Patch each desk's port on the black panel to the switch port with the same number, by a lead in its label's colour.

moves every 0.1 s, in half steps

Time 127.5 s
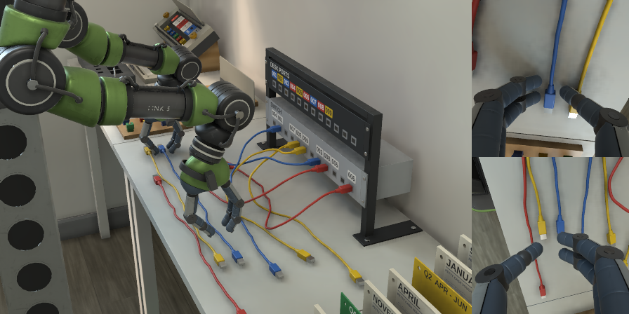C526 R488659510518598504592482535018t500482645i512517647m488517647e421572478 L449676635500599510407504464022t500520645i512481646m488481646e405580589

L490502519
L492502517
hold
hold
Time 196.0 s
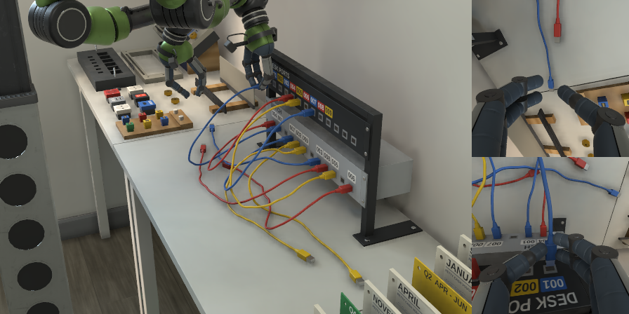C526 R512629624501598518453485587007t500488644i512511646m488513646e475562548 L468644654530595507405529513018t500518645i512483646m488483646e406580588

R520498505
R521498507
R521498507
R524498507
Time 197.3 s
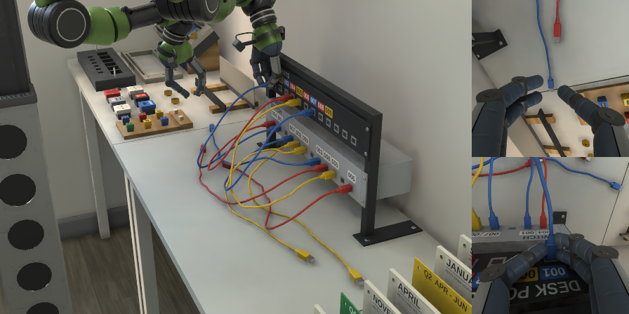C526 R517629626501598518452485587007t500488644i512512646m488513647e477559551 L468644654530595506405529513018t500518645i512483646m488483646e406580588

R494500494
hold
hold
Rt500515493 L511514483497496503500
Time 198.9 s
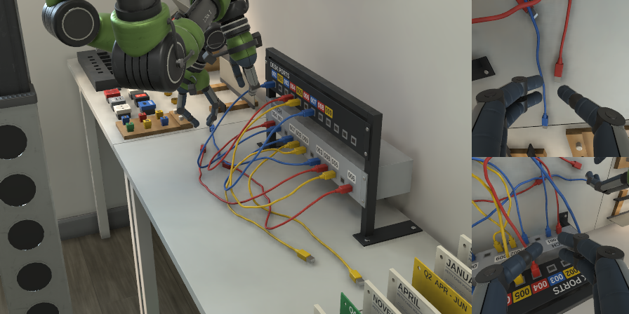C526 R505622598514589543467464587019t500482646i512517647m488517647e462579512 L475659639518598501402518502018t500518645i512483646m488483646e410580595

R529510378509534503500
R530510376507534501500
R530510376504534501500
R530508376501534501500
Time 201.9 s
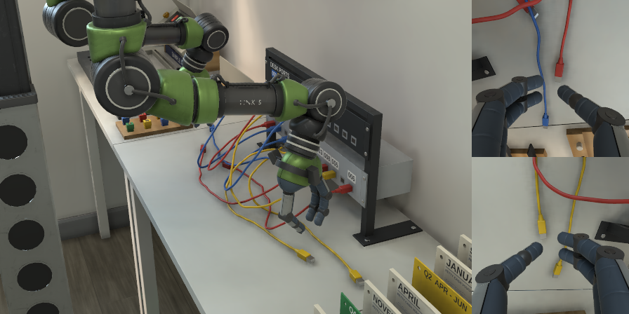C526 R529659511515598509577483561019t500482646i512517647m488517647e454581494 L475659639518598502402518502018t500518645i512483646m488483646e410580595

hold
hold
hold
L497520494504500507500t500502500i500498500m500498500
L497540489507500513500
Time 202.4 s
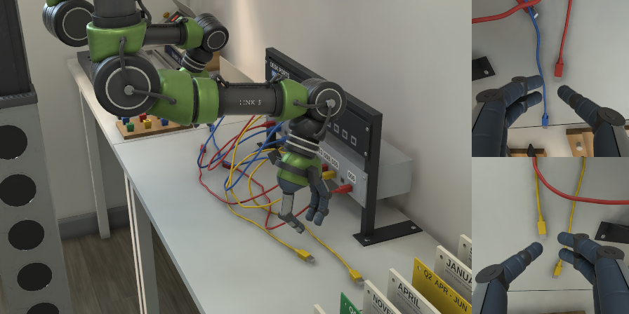C526 R529659512515598509577482561019t500482646i512517647m488517647e454581494 L475660639517599502401517502018t500518645i512483646m488483646e411580595

L498558484510498518500t500502500
L498562484510498518500
L497558489509498514500
L496548493506498508500
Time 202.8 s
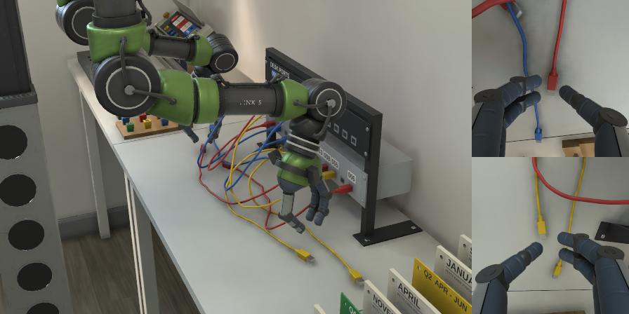C526 R529659512515598509577483561019t500482646i512517647m488517647e454581494 L475671636506599508400506502022t500520645i512481646m488481646e416581598

L497534497
L497526497501500501500
L499514499
hold
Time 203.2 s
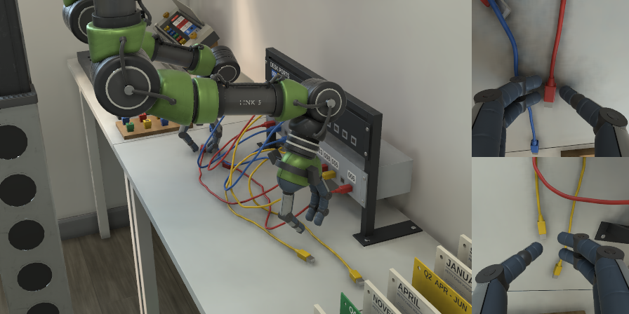C526 R529659512515598509577482561019t500482646i512517647m488517647e454581494 L474676636504599510400504501022t500520645i512481646m488481646e419581599

hold
hold
L499502499t500496500i500505500m500504500
hold
Lt500496500
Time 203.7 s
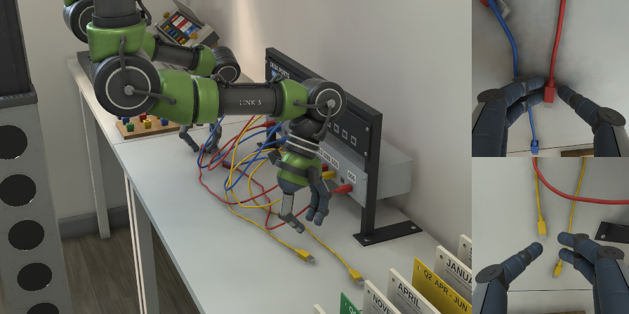C526 R529659512515598509577482561019t500482646i512517647m488517647e454581494 L474676636504599510400504501016t500517645i512485646m488484646e419581599

Lt500496500i500505500m500504500
Lt500496500i500505500m500504500
Lt500496500i500505500m500504500
Lt500501500i500505500m500499500
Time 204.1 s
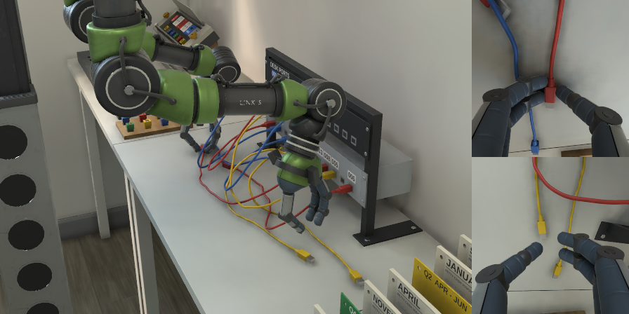C526 R529659512515598509577482561019t500482646i512517647m488517647e454581494 L474676636504599510400504501011t500515646i512488647m488486647e419581599

Lt500496499i500503499m500502499
Lt500489496i500507497m500508497
L496498499t500482491i500512494m500513494
L494478494500502500500t500482491i500513494m500514494
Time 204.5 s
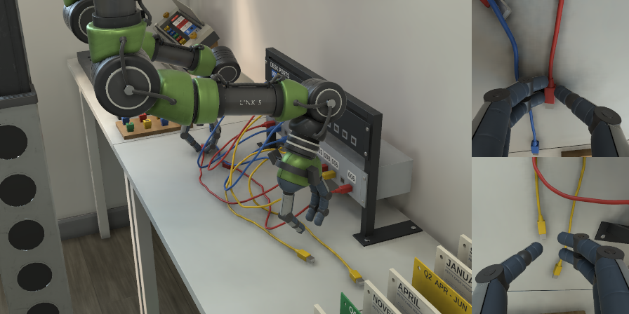C526 R529659512515598509577483561019t500482646i512517647m488517647e454581494 L474676636504599510400504502007t500512644i512489646m488487646e419581599

L490456485500504500500t500483492i500514494
L474446455500514497500
L453452424500522497500
L439460402499530496500
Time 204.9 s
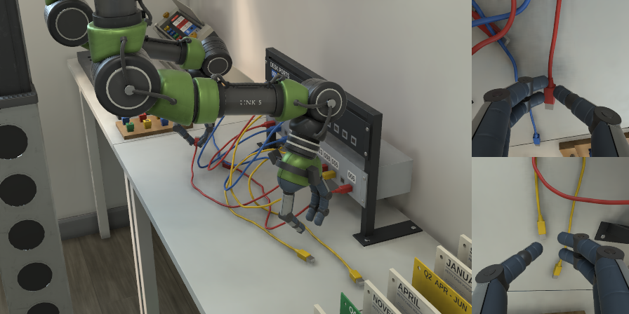C526 R529659512515598509577483561019t500482646i512517647m488517647e454581494 L469667627506599509401505511007t500512644i512489646m488487646e409580596

L436464394498532493500
L437464392498534490500
L443462395497536486500
L454458398494536480500
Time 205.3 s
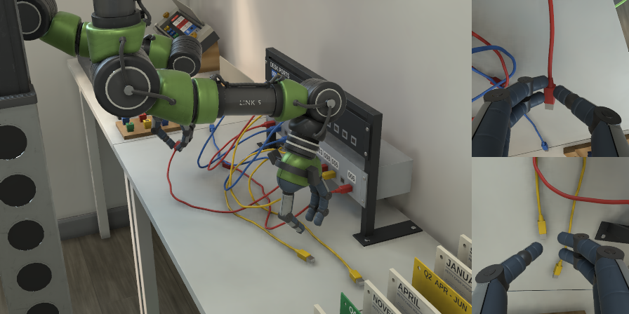C526 R529659512515598509577482561019t500482646i512517647m488517647e454581494 L459661607514599507406511532007t500512644i512489646m488487646e388577597

L466456400491536475500
L481450404488536475500
L495446410487534473500
L511442414484534473500
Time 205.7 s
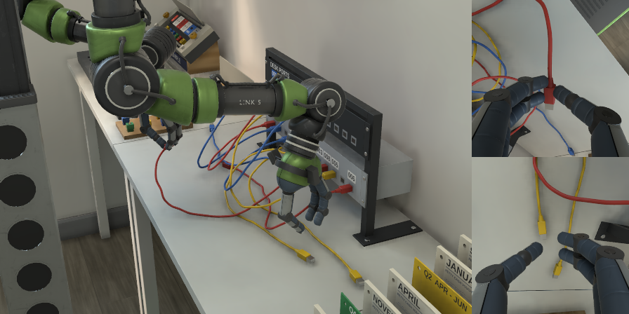C526 R529659512515598509577482561019t500482646i512517647m488517647e454581494 L457651590530595496418528550007t500512644i512489646m488487646e377571611

L522438416484534473500
L534432416484536476500
L544428417488536478500
L555428417491538480500
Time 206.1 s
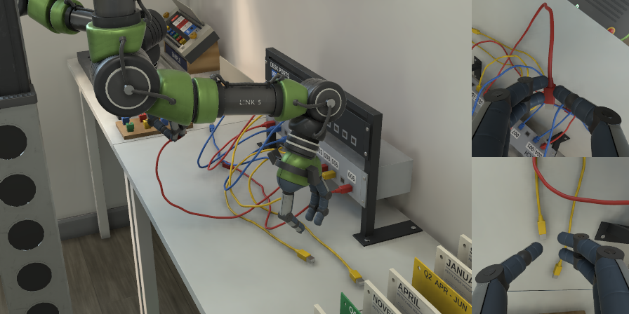C526 R529659512515598509577482561019t500482646i512517647m488517647e454581494 L463639575541589481436543563007t500512644i512489646m488487646e379570621

L565430421497540483500
L577438432505542486500
L587448445510542487500
L597462460515540490500
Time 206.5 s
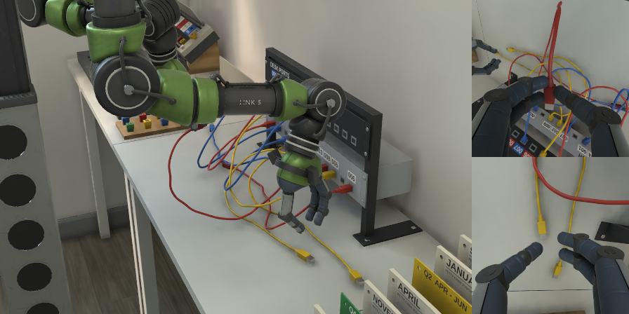C526 R529659512515598509577482561019t500482646i512517647m488517647e454581494 L478628563543586472459546579007t500512644i512489646m488487646e390575617

L608474474517538491500
L619484486521536495500
L623492496521532501500
L623498505521524510500
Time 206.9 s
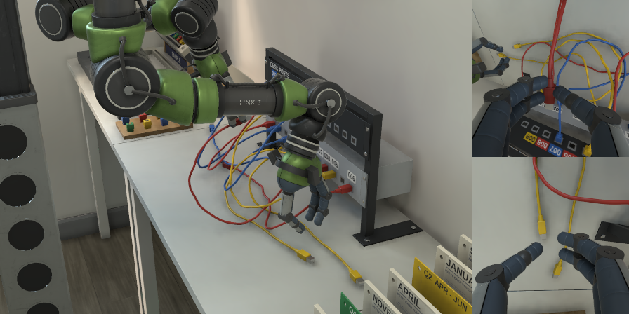C526 R529659512515598509577482561019t500482646i512517647m488517647e454581494 L499626561538589474478536591007t500512644i512489646m488487646e406580604

L620502510520516517500
L612504513517508522500
L602506518513502524500
L590506522510496524500
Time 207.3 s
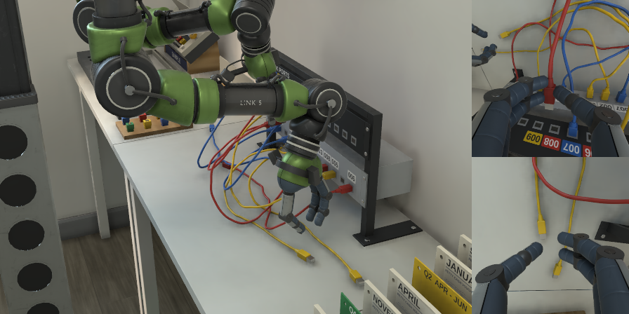C526 R529659512515598509577482561019t500482646i512517647m488517647e454581494 L519627564523595481479524595007t500512644i512489646m488487646e428580593

L577508524509492522500
L561506520507488521500
L543504516507488518500
L524502509
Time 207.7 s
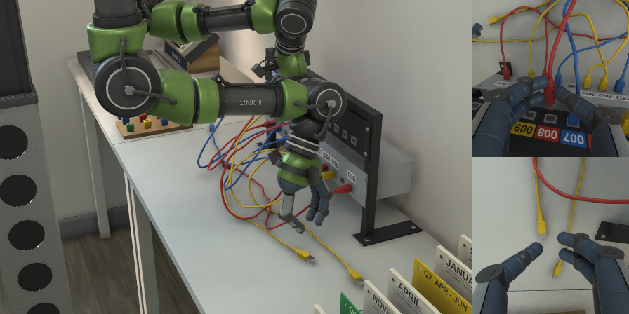C526 R529659512515598509577483561019t500482646i512517647m488517647e454581494 L529629568513598486471517594007t500512644i512489646m488487646e446575587

hold
hold
L496498501500500500500
hold
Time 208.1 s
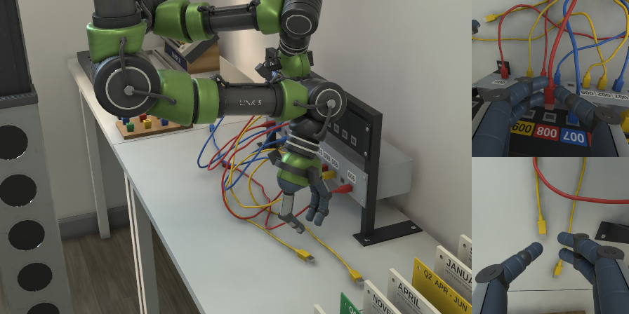C526 R529659512515598509577482561019t500482646i512517647m488517647e453581494 L531629568511599488469515594007t500512644i512489646m488487646e448574587

R499502501t500498500i500502500m500502500 L500498503
R496518504493500502500 L510500507499502499500
R492538509486502506500 L520500514497504497500
R489556512480502509500 L523500514
